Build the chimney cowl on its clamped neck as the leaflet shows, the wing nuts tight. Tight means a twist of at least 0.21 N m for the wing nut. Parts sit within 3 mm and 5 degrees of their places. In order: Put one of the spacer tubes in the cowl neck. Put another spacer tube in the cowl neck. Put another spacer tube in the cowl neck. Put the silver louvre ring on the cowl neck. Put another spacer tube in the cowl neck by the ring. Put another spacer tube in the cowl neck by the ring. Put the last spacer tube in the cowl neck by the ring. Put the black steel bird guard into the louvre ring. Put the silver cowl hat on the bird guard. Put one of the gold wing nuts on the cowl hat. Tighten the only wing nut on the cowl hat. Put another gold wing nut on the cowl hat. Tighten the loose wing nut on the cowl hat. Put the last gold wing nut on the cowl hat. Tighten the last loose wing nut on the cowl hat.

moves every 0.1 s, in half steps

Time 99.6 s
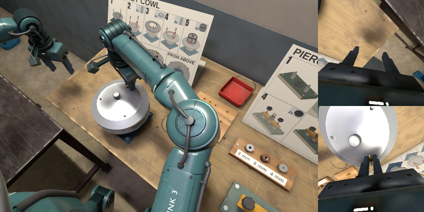C561 R469635344500600500440500580012e512580282 L399644371500600500402500522068e345579320

R502502500500502500521e498490498
Re498490498
hold
hold
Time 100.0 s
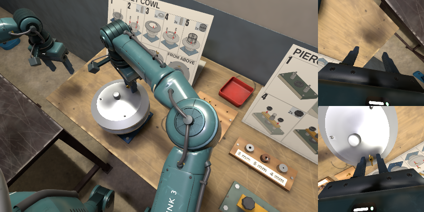C561 R469635344500600500440500580034e512579282 L399644371500600500402500522068e345579320

hold
hold
R500496500
R502488500502500498500
R512486504502496498500
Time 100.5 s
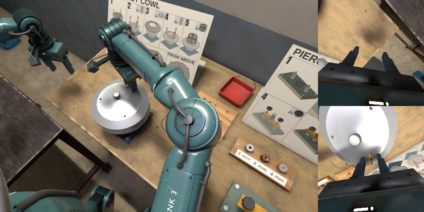C561 R470633344500600501440500580033e512578282 L399644371500600500402500522068e345579320

R529492509500486498500
R542498505500478500500
R544500491500476500500
R532500477500476500500
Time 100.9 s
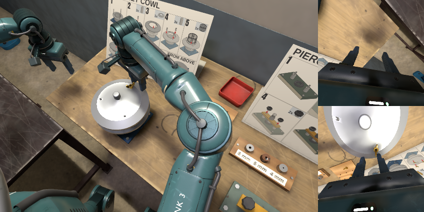C561 R477633344500600501429500570034e516578280 L399644371500600500402500522068e345579320

R515500468498476500500
R496500465498476500500
R481500465500476500500
R472500473500476500500
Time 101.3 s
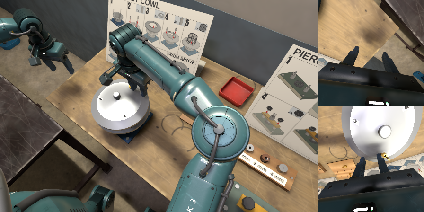C561 R476633337500600501418500557033e522578278 L399644371500600500402500522068e345579320

R465498488500476500500
R464500510498476500500
R471502528498476500500
R483502540500474502500
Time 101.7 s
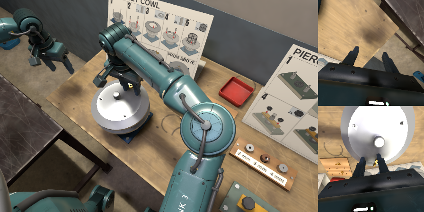C561 R470633339501600500409501542033e517579280 L399644371500600500402500522068e345579320

R501502547500476500500e463508516
R519500546500476500500
R532500538502476500500
R538502518502476500500
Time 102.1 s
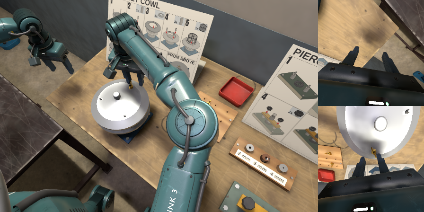C561 R474633348500600500403500525034e512581283 L399644371500600500402500522068e345579320

R540500500500478500500
R535500483500478498500
R517500468500476500500
R498500461500476500500
